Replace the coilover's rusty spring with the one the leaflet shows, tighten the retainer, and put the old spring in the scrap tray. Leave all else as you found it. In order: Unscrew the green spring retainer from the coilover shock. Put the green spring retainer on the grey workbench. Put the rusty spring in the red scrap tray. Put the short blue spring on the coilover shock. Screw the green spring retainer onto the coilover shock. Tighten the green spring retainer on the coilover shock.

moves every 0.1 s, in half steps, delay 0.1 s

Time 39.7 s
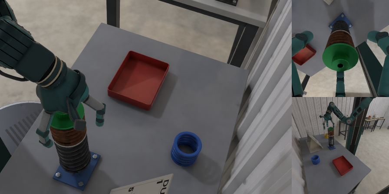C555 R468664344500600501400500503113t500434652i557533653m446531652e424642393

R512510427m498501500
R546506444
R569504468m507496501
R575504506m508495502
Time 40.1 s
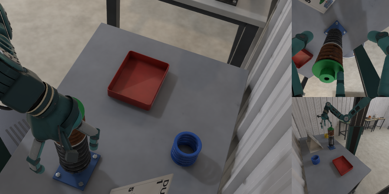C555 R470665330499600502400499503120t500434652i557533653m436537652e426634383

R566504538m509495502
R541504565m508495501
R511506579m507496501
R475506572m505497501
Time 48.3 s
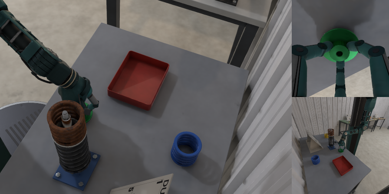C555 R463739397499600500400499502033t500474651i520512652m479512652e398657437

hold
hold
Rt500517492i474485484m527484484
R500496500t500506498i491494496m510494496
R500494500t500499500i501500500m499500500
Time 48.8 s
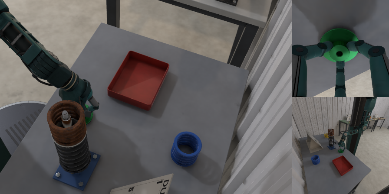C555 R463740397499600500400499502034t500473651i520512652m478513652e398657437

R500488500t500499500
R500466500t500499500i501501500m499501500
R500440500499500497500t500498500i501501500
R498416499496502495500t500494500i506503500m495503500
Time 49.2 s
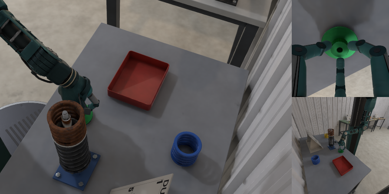C555 R463735397500600500400500502038t500472651i522513652m476514653e397657438

R498400499493502496500t500487501i512507500m489506500
R501394496493500496500t500483501i516509500m485509500
R500394493493500496500t500481501i517510500m484510500
R500394488493502496500t500481501i517510500m484509500
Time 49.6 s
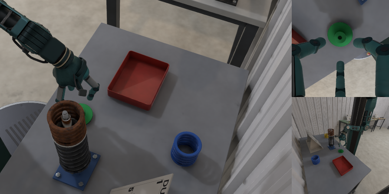C555 R463713396504600495400504503068t500456652i535520653m464521653e393657442

R502394487493502496500t500482500i517510500m484509500
R503394481493502496500t500482500i516509500m484509500
R502396475492502495500t500485500i514508500m486508500
R501398465492500495500t500492500
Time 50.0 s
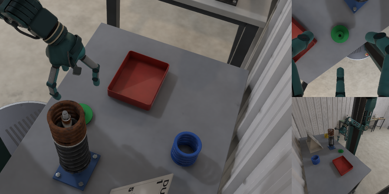C555 R463688392509599488401510504119t500430653i558533653m443533653e395657440

R501402458493500496500t500499499m495503499
R505408446493502496500
R505416434494502494500t500501500
R507430421494500494500
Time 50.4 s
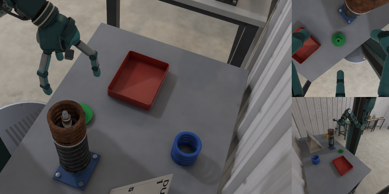C555 R464670383513598484401514504127t500429652i562536653m438536653e403657433

R506446411492500495500
R506462403492502495500
R506476403493502496500
R505486420493500496500
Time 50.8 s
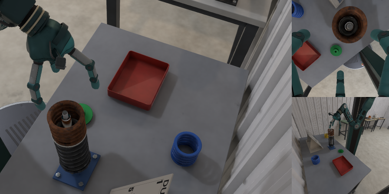C555 R465659363517596479402518504127t500428653i562536653m438536652e412654417

R504494443495500497500
R501498472
hold
R500500500
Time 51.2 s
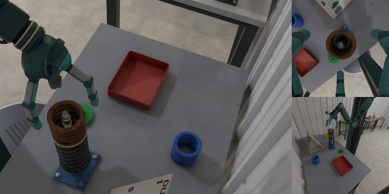C555 R466658353519595477402520503127t500428653i562536653m438536652e415652409

hold
R500504500t500503500i499499500m503498500
R502524501t500509500i494496500m507496500
R502548501498502499500t500512500i491495500m511494500
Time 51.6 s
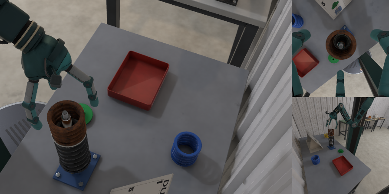C555 R466660353519595476402520503121t500432653i560535653m441534652e414652410

R500564500i491495500m511494500
R499566502t500505500i491495500m511494500
R499558502t500503500i491495500m511494500
R500546500t500505500i490494500m511494500
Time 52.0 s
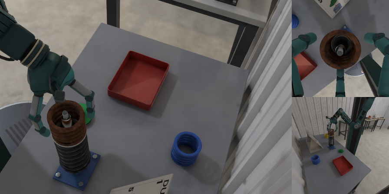C555 R466672353519595476402520504098t500441653i550529653m453527652e411654416

R500526500t500507500i490494500m510494500
R500510500t500508500i490494500m501500500
Rt500508500i500500499
R501502498t500502500i499500499m501500500
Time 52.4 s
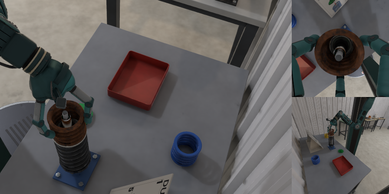C555 R466676353519595476402521504083t500449653i542524653m458524652e409655419

Rt500505499i491495498m510494499
Rt500511499i483490497m518490497
Rt500516497i477487495m524487494
Ri478488495
Ri479488495m522488495
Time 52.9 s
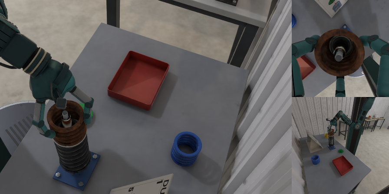C555 R466677353519595476402520504080t500450652i541524652m460523652e409655419

hold
Ri478488495
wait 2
R501474498
R500444500498498499500i478489495m522488495
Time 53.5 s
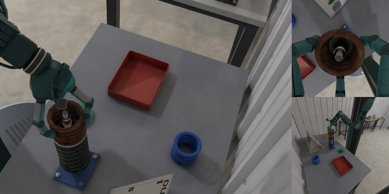C555 R466675353518596477402520504078t500451652i541524652m461522652e410655418

R501416498498494499500i478489495m519490495
R502402501500490500500i478489495m519490495
R507390512500486500500
R514392526500480500500
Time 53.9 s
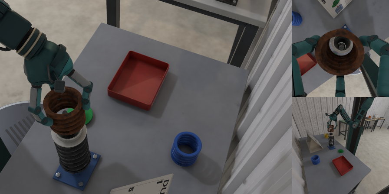C555 R466657354520596478402519498078t500451652i541524652m462522652e415651408

R525410545502478501500
R536436562501478503500
R547466578501478503500i478489495m519490495
R552492589502478501500i478489495m519490495
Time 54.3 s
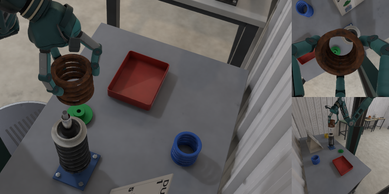C555 R472644363521596481403518484078t500451652i541524652m462522652e422647402

R551514591502478501500i478489495m519490495
R550526588502478501500i478489495m520491495
R548538584502478501500i478489495m520491495
R546542583501478498500i478489495m520491495
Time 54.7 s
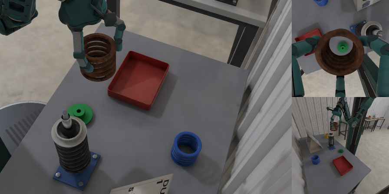C555 R484648383522596485407517468078t500451652i541524652m462522652e426649410

R544546579501478498500i478489495m520491495
R544548579501478498500i478489495m520491495
R543550576501478498500i478489495m520491495
R543552576501478498500i478489495m520491495
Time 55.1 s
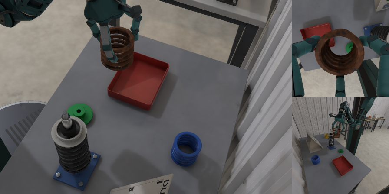C555 R494659400524597490413517454078t500451652i541524653m462522652e424652421

R542554575501478498500i478489495m520491495
R543554573501478498500i478489495m520491495
R543556573501478498500i478489495m520491495
R543556573501478496500i478489495m520491495
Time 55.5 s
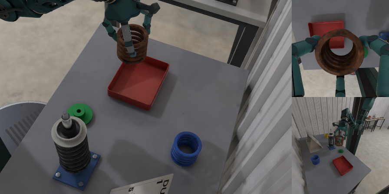C555 R505674418525597494423517439078t500451652i541524653m462522652e422654429

R541556570501478496500i478489495m520491495
R538552566502480497500i478489495m520491495
R532540554502484497500i478488495m520491495
R523526539501488496500i478488495m520491495
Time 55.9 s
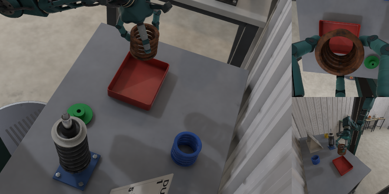C555 R512685431527596498432518429078t500451652i541524653m462522652e423654431

R512510518i478488495m520491495
R502498504501498498500i478488495m520491495
Ri478488495m520491495
Ri478488495m520492495
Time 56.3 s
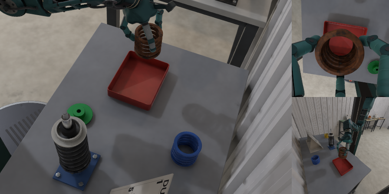C555 R514689435528596499435518426078t500451652i541524653m462522652e424654432

Ri478488494m520492495
Ri478488494m520492495
Ri478488494m520492495
Ri478488494m521492495
Ri478488494m521492495
Ri478488494m521492495
Rm521492495
Rm521492495
Rm521492495
R498504499m521492495e503510499
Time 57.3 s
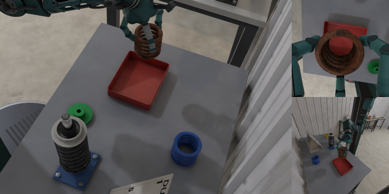C555 R514688435528596499435519427078t500451652i541524653m462522652e424654432

R498518499m521492495e503524499
R497530501m521492495e503536499
R499538502i479488494m521492494e500540500
R499548502m521492494e497542501
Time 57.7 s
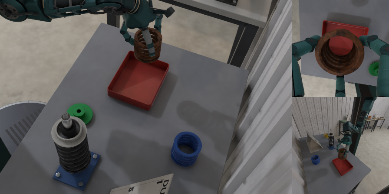C555 R514694435528596500435519427078t500451652i541524653m462522652e424658432

R498544499m521492495e500542500
R498538499m521492495e500542500
R498534499m521492495e500542500
R497538501m521493494e500542500
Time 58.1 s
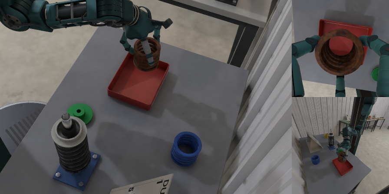C555 R515705435528596499435519427078t500451652i541524653m462522652e423667432

R497534501m521493494e500542500
R497534501m521493495e503542499
R498534499m521493495e503542499
R498536499m521493495e503542499
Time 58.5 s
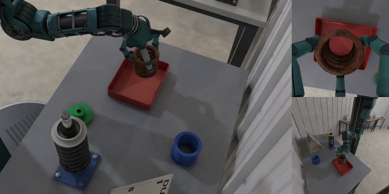C555 R514714435528596499435519427078t500451652i541524653m462522652e423677432

R500538500m521493494e500542500
R499536502m521493494e500542500
R497538501m521493495e500542500
R497536501m521493495e500542500
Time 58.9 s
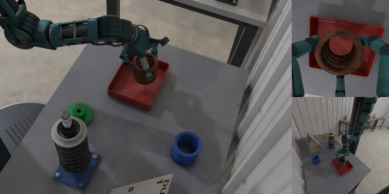C555 R515723435528596499435519427078t500451652i541524653m462522652e423686432

R498536499m521493494e500542500
R498530499m521493494e503542499
R498522499m521493495e506540499
R500508500m521493495e503524499
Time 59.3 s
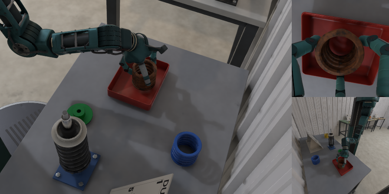C555 R514731435528596500435519427078t500451652i541524653m462522652e423695432

R500498500i478488494m521493495
R497496501m521493495
Rm521493495
Rm521493495
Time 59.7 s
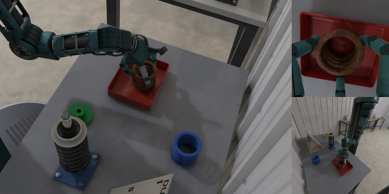C555 R514732435528596499435519427078t500451652i541524653m462522652e424698432

Rm521493495
R500500500t500507499i489494498m511497498
R500498500t500501500i500500501m500500501
R498494499t500499500i501500500m499500500
R497492501t500499500i501501500m499501500
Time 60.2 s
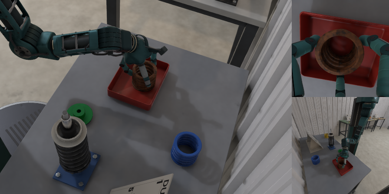C555 R515732435528596499435519427080t500450652i542524653m460523653e424698432

R497480501t500498500i502501499m499500499
R498456499t500497500i503502500m499501500
R503438495500502500500t500491500i508504500m491505500
R505432489499508502500t500487500i511507500m486508500
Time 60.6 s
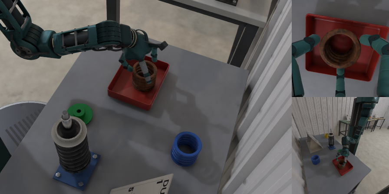C555 R514725435529596500435519427087t500446652i545526653m457525653e425697432

R515436469499514502500t500485500i514508499m484509499
R528450442498520499500t500487500i512507499m487508499
R541466419498524499500t500494500m492505500
R546482408498526499500t500498500
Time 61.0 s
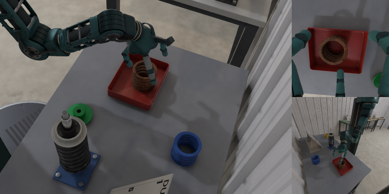C555 R519713426529596495427519435123t500429653i560534653m440535652e433695429

R546490404498528499500
R546498404498528496500
R549500403496528495500
R548504405496526495500
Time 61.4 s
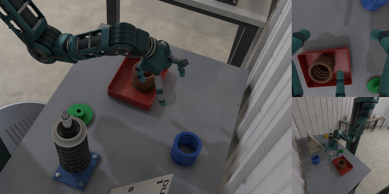C555 R531711402528595488414519453127t500428653i562536652m438536653e443688421

R546506404498526496500
R546508404497526493500
R548508405497526493500
R546510408497526493500
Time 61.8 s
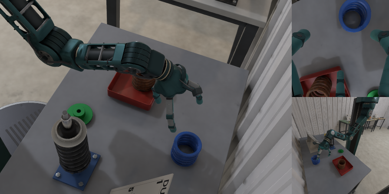C555 R539712384528594482408521468127t500428653i562536652m438536653e449683415

R541508419497522493500
R530508436497518493500
R520504463498512496500
R507502486
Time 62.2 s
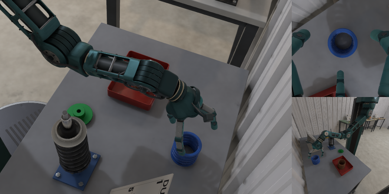C555 R547714367528593477405524482127t500428653i562536652m438536653e455675408

hold
hold
hold
hold
hold
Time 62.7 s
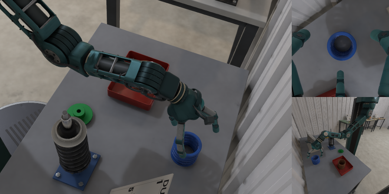C555 R548714367528593476405525483127t500428653i562536652m438536653e456674407

R502502501
hold
hold
hold
R500526500t500508500i495497500m504497500
